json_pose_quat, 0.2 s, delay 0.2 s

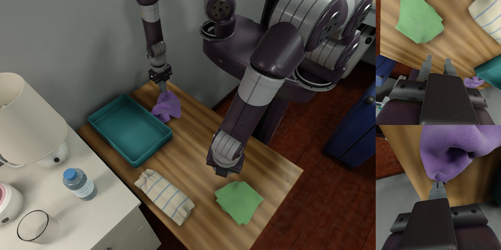R 220 -358 35, -2 0 -100, 100 -6 -2, 2. L 408 132 142, -20 -9 -98, 42 -91 0, 34. Base. Camera 706 275 790, -43 -42 -80, -68 73 -2
{"right": {"position": [0.220, -0.358, 0.035], "rotation": [0.006, -0.729, -0.684, 0.008], "gripper": 0.002}, "left": {"position": [0.408, 0.132, 0.142], "rotation": [0.024, 0.971, 0.213, -0.106], "gripper": 0.034}, "base": [0.000, 0.000, 0.000]}

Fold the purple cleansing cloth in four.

{"right": {"position": [0.231, -0.350, 0.096], "rotation": [0.042, -0.728, -0.683, 0.038]}}
